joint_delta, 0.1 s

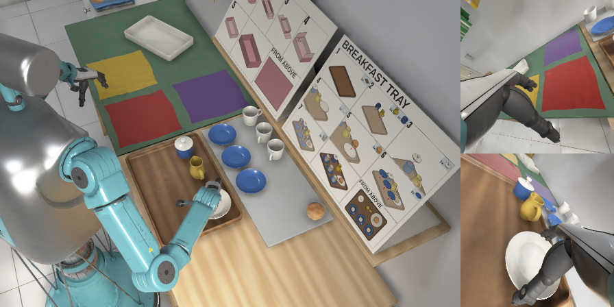R joints -17 41 2 111 51 -48 -13, 361 -332 29, 1 7 -100, 93 37 4, 96, tips 16 -23 117, 22 117 118, 4 116 120. L joints 16 21 -13 136 13 -105 24, 413 219 201, 0 0 -100, -100 0 0, 96, tips 15 12 123, 21 -106 124, 4 -106 125. Torso joints 361. Base. Camera -337 -915 1392, 52 37 -77, 57 -82 -1

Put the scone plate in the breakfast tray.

R503497493491502508491500t498503501i499488505m501495501 B500500500
